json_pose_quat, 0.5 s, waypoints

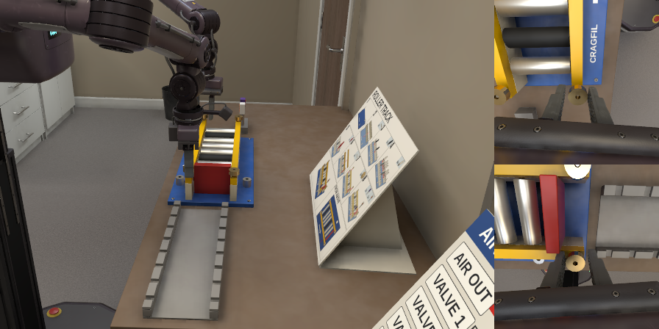R 431 -58 79, -1 0 -100, 11 -99 0, 32. L 432 340 80, 0 0 -100, -99 11 0, 32. Base. Camera 566 -1103 573, 0 91 -42, 100 1 3
{"right": {"position": [0.431, -0.058, 0.079], "rotation": [0.002, -0.998, -0.055, 0.003], "gripper": 0.032}, "left": {"position": [0.432, 0.340, 0.080], "rotation": [0.001, 0.668, -0.744, 0.000], "gripper": 0.032}, "base": [0.000, 0.000, 0.000]}

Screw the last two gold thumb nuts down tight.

{"right": {"position": [0.430, -0.057, 0.091], "rotation": [0.002, -0.998, -0.063, 0.002]}, "left": {"position": [0.432, 0.340, 0.081], "rotation": [0.001, 0.673, -0.740, 0.000]}}
